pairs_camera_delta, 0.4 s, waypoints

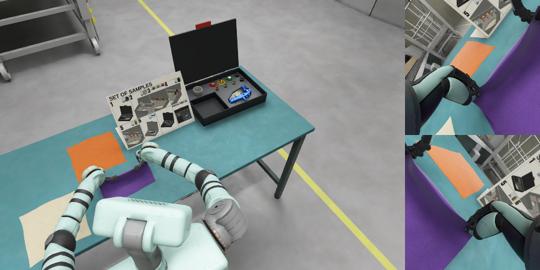R -297 142 1393, 0 67 74, -63 -58 52, 0, tips 13 35 103, 17 46 104, 4 48 105. L -464 217 1326, 0 67 74, 39 69 -62, 0, tips 13 -35 102, 18 -46 104, 4 -47 104. Base. Camera 1180, 0 -66 -75

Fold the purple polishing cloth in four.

R: position x=-9 y=+2 z=+24 rotation rx=+0.3 ry=-0.1 rz=+0.1 thumb thumb_x=+2 thumb_y=+14 thumb_z=-6 index index_x=+0 index_y=-10 index_z=-4 middle middle_x=+0 middle_y=-6 middle_z=-2 | L: position x=-9 y=+2 z=+27 rotation rx=+0.3 ry=-0.1 rz=+0.0 thumb thumb_x=+2 thumb_y=-12 thumb_z=-5 index index_x=-1 index_y=+10 index_z=-4 middle middle_x=+0 middle_y=+4 middle_z=-2 | base forward=+0 left=+0 turn_left=+0.0
